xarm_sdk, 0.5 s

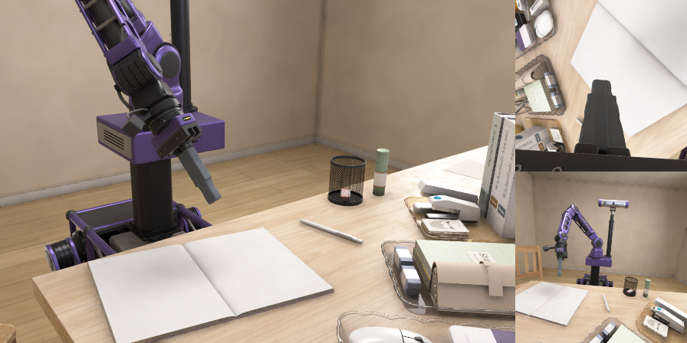R 538 -164 882, 60 22 -77, -73 -24 -64, 0. Camera 1202 -590 1193, -74 59 -32, 61 79 2
arm.set_servo_cartesian([538.3, -163.8, 881.6, -140.0, 0.5, -70.9])
arm.set_gripper_position(0)

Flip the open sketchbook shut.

arm.set_servo_cartesian([546.6, -248.8, 808.4, -139.9, 0.1, -71.2])
